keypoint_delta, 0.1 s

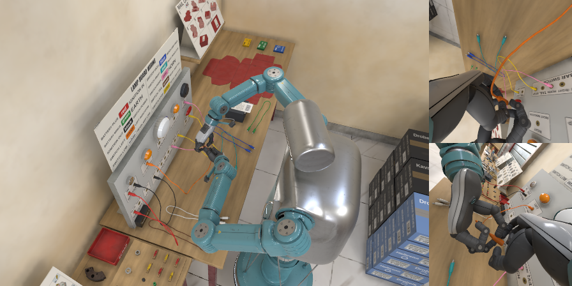R -41 1125 906, 1 100 0, -75 1 -66, 12, tips 18 28 106, 18 67 108, 6 43 72. L -35 1113 904, -67 -3 74, -50 -71 -49, 1, tips 17 -35 106, 19 -56 109, 7 -45 63. Base. Camera 1329, 0 77 64, 100 0 0

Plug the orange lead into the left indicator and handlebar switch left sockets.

R500492500503500503497500497t500500500i500500500m500501502 L500500500503503502498497498t502482489i504520486m500500500
